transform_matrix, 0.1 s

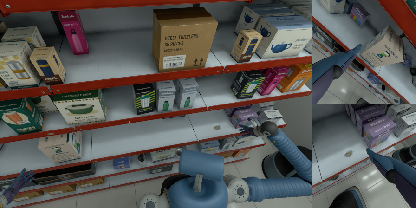R 364 -409 148, 6 68 -73, 50 -65 -57, 32, tips 62 120 83, 27 161 111, 4 172 117, -18 159 117. L 305 811 214, 35 -88 -32, -66 -47 59, 32, tips 62 -120 84, 27 -161 111, 4 -172 118, -18 -163 112. Camera -85 280 1182, 62 -15 -77, -20 -98 3
right matrix: 0.865 0.498 0.059 0.364 0.330 -0.654 0.681 -0.409 0.377 -0.570 -0.730 0.148; gripper: 0.032; thumb: 0.062 0.120 0.083; index: 0.027 0.161 0.111; middle: 0.004 0.172 0.117; ring: -0.018 0.159 0.117
left matrix: 0.666 -0.659 0.349 0.305 -0.005 -0.472 -0.882 0.811 0.745 0.586 -0.318 0.214; gripper: 0.032; thumb: 0.062 -0.120 0.084; index: 0.027 -0.161 0.111; middle: 0.004 -0.172 0.118; ring: -0.018 -0.163 0.112

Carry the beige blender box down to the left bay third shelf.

right matrix: 0.865 0.500 0.048 0.351 0.336 -0.648 0.684 -0.414 0.373 -0.575 -0.728 0.152; thumb: 0.063 0.120 0.084; index: 0.027 0.160 0.112; ring: -0.018 0.163 0.112
left matrix: 0.667 -0.659 0.348 0.305 -0.006 -0.472 -0.882 0.811 0.745 0.586 -0.318 0.214; thumb: 0.061 -0.121 0.084; index: 0.027 -0.161 0.112
